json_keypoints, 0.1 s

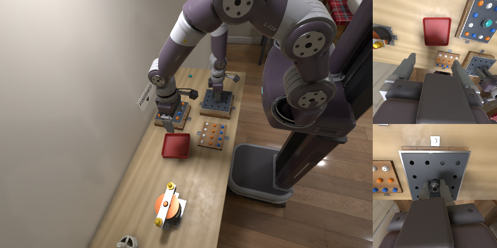R 343 -64 79, 0 0 -100, 19 -98 0, 27. L 457 238 244, 0 0 -100, 0 -100 0, 94. Base. Camera 226 624 800, 26 -54 -80, -95 -27 -12
{"right": {"points": [342.9, -64.2, 199.4, 338.5, -41.4, 79.4, 347.3, -87.4, 79.5]}, "left": {"points": [456.9, 237.9, 364.2, 456.6, 180.9, 244.2, 456.6, 294.9, 244.1]}, "base": [0.0, 0.0, 0.000]}

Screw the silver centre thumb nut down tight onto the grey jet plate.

{"right": {"points": [343.3, -64.7, 198.7, 347.1, -54.4, 78.8, 340.5, -73.6, 78.6]}, "left": {"points": [457.1, 238.0, 364.2, 456.7, 180.9, 244.2, 456.7, 294.9, 244.2]}, "base": [-0.2, 0.1, 0.000]}
